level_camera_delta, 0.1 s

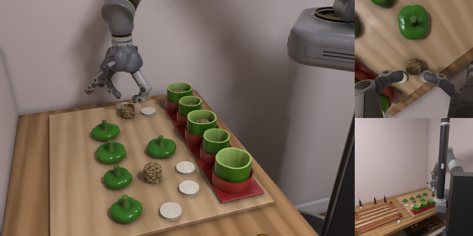R -160 496 980, -1 100 0, -87 -1 49, 46, tips 0 -36 158, 30 124 157, 0 33 161, -30 124 157. Base. Camera 569, 0 50 87, 100 1 0

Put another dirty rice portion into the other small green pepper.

R498500500501500501500t500500500i500499501m500500500r500499501 B500500500
